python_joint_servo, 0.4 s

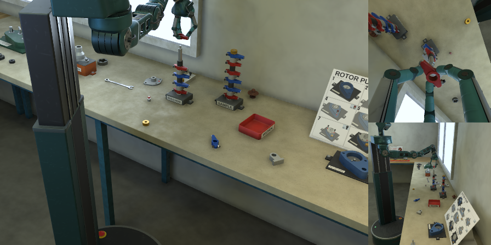R joints -79 77 37 -41 -105 -111, 266 575 327, 0 -1 -100, -100 8 0, 31, tips 0 -23 150, 22 13 151, -19 11 151. Torso joints 693. Base. Camera 373 -1283 1037, -4 85 -53, 100 6 2
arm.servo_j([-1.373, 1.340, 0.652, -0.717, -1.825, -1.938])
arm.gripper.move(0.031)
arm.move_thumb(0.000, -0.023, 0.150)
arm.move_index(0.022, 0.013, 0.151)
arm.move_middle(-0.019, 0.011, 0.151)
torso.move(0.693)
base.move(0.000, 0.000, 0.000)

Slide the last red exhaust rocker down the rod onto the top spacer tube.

arm.servo_j([-1.375, 1.299, 0.671, -0.718, -1.809, -1.917])
arm.gripper.move(0.015)
arm.move_thumb(0.001, -0.023, 0.150)
arm.move_index(0.006, 0.010, 0.145)
arm.move_middle(-0.008, 0.011, 0.147)
